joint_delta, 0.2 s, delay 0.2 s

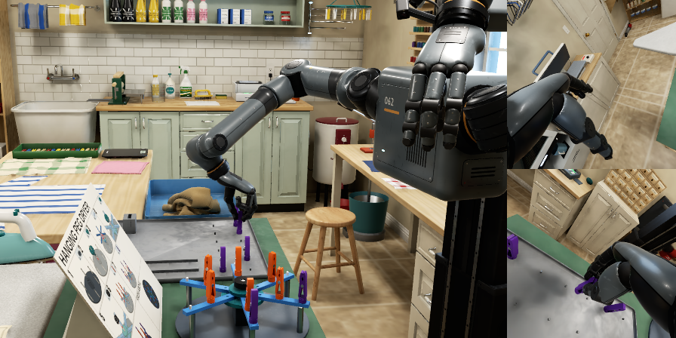R joints 40 92 -65 108 110 -93 -144, 351 -433 92, 0 0 -100, -97 23 0, 5, tips 17 36 123, 25 58 124, 6 57 124, -13 40 60. L joints 69 147 -38 144 108 -79 71, 361 397 481, -1 0 -100, -73 -69 0, 96, tips 17 13 122, 29 -106 123, 6 -107 125, -18 -107 121. Torso joints 803. Base. Camera 808 1005 605, -31 -92 -24, -95 32 2

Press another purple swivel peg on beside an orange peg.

R561424543498562478690495t504526489i499486494m500487493r500501497 L501501500500501500500500 B500500500
